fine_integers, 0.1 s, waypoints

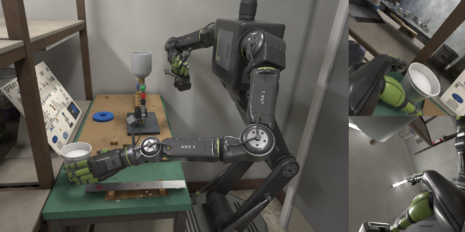R 246 -74 346, -20 31 93, 63 77 -12, 96, tips 15 -12 123, 23 105 124, 6 107 125, -10 40 66, -21 39 59. L 618 291 77, 66 -65 -38, -70 -71 1, 96, tips 15 12 123, 21 -106 124, 4 -106 126, -12 -107 122, -28 -104 102. Base. Camera 477 998 534, -17 -90 -40, -98 17 4
24571,-7448,34613,-2374,-3074,-6545,9600,1533,-1188,12308,2339,10549,12437,596,10669,12542,-972,4003,6605,-2103,3918,5944,61841,29146,7735,21381,-8659,14265,9600,1526,1230,12300,2078,-10564,12421,398,-10624,12552,-1246,-10676,12185,-2824,-10427,10229,0,0,0

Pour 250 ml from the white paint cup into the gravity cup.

24546,-7438,34616,-2362,-3087,-6548,9600,1600,-1213,12251,2363,10473,12429,515,10743,12527,-978,4008,6622,-2157,3910,5945,63529,27342,7281,21450,-8628,14403,9600,1471,1213,12322,2075,-10567,12447,399,-10656,12580,-1284,-10643,12197,-2803,-10409,10213,-22,-18,1
